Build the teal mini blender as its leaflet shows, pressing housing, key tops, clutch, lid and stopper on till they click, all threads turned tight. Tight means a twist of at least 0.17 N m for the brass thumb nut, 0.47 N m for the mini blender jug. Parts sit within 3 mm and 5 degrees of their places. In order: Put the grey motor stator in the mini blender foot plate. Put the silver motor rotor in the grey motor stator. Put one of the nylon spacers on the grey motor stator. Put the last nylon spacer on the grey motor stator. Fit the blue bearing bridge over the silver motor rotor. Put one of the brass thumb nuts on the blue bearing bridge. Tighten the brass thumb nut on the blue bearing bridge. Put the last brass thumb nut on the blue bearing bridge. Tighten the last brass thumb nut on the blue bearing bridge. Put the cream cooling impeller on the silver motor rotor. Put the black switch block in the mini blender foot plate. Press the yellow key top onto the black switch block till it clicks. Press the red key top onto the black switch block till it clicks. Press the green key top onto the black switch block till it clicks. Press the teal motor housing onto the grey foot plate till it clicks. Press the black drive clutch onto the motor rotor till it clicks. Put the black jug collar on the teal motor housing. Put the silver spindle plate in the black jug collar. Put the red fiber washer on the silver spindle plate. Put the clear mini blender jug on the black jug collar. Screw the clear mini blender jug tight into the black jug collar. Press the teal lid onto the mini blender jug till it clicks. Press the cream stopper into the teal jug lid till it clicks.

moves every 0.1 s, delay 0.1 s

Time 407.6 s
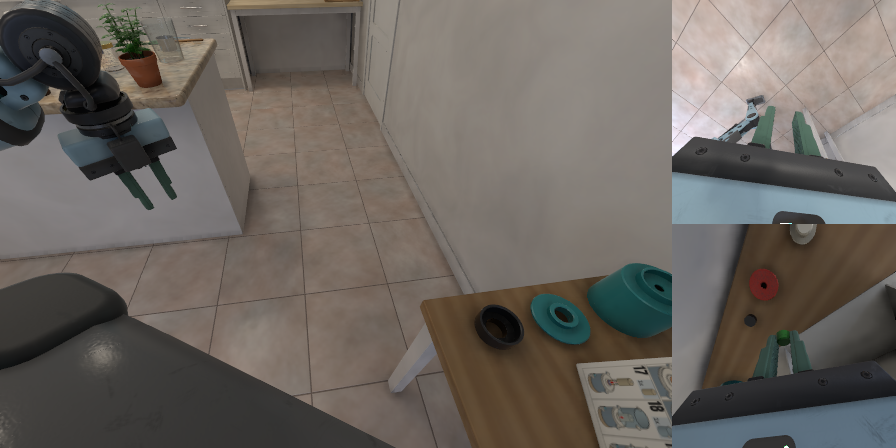C548 R668611233500600500435500424017e634544164 L428574331500600500573500569025e369540288 E522548

B499492467
B499490460
B498488453
B498487447
B497486442
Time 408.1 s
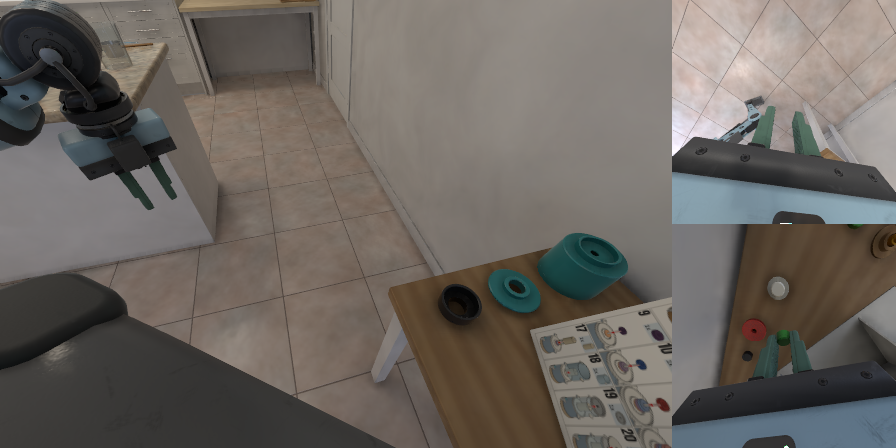C549 R668611233500600500435500424017e634544166 L428574331500600500573500569025e368540287 E522548

B497485437
B497483432
B497482427
B497481423
B496481420
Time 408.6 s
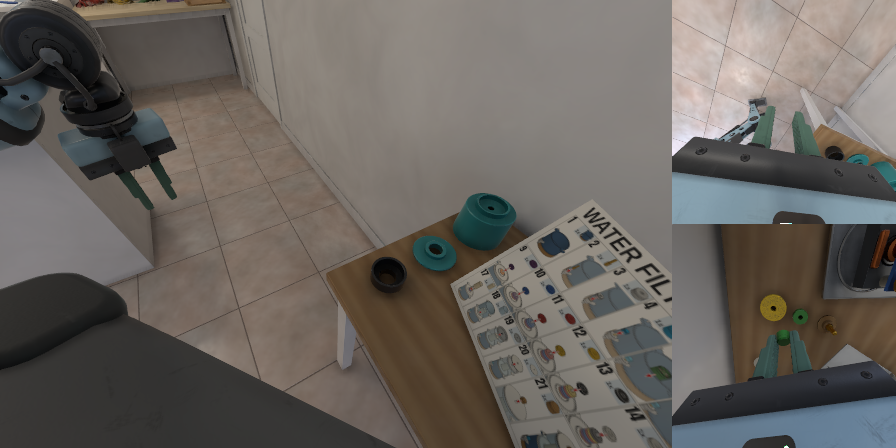C548 R668612233500600500435500424017e633544161 L428574331500600500573500569025e372540290 E522548

B496480418
B496480417
B496479416
B496479415
B496480416
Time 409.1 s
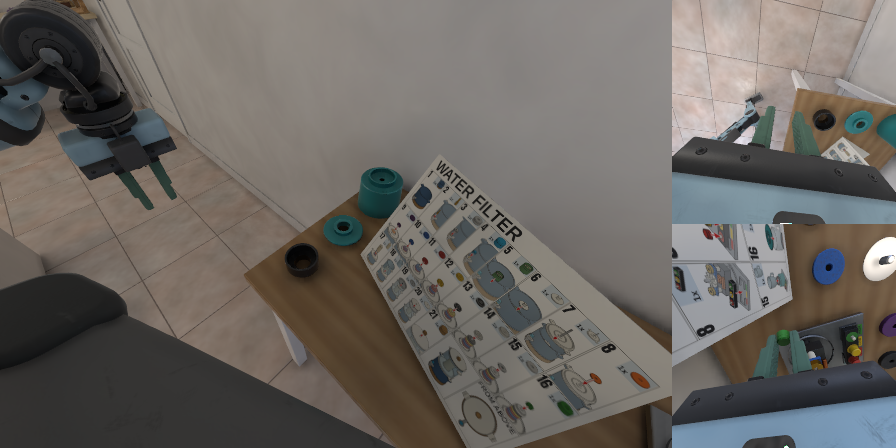C548 R668611233500600500435500424017e633544161 L428574331500600500573500569025e372540291 E522548

B496480417
B496480419
B497481420
B497482424
B497482428
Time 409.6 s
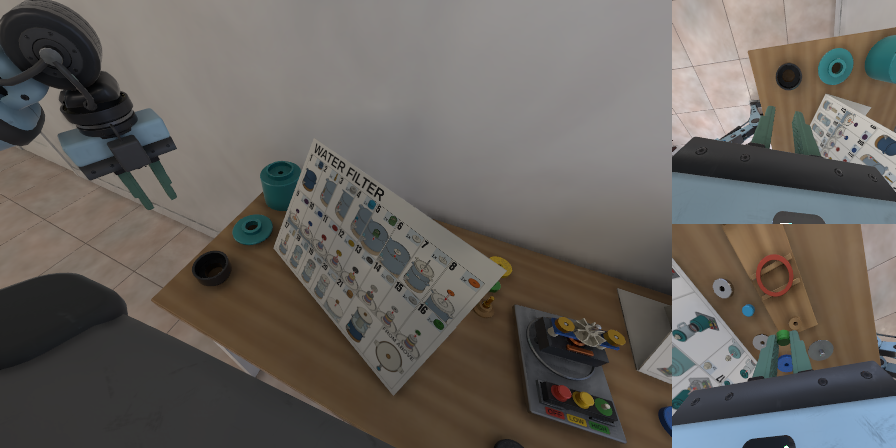C548 R668612233500600500435500424017e633544161 L428574331500600500573500569025e371540290 E522548

B497483432
B497485437
B498486442
B498487449
B498489455
